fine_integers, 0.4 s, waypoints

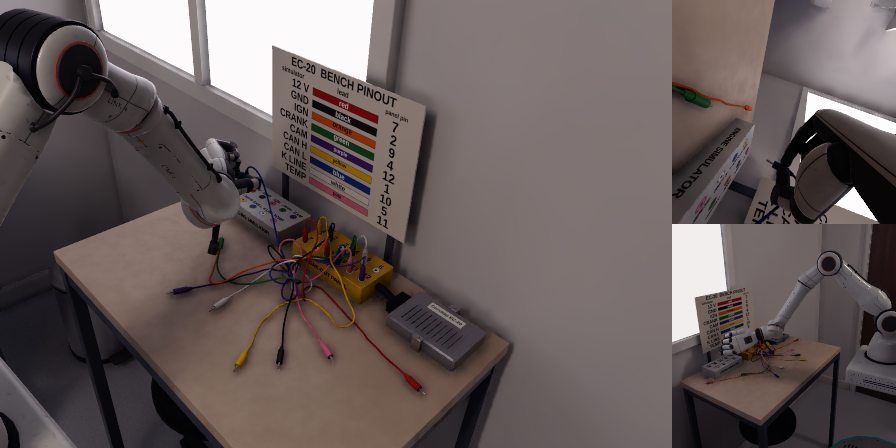R 796 279 133, 94 8 -33, -7 100 4, 0, tips 25 54 154, 26 78 156, 9 64 88, -14 61 79, -31 60 72. Base. Camera 57 -570 778, 65 51 -57, 65 -76 6
79570,27861,13319,-419,19059,915,0,2538,5351,15392,2619,7783,15577,942,6402,8838,-1417,6129,7934,-3134,5964,7199,0,0,0

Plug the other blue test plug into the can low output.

81044,27788,12353,-845,18776,877,0,2732,7443,14272,3047,5760,14405,941,6409,8815,-1430,6135,7876,-3086,5944,7152,-1,-22,0
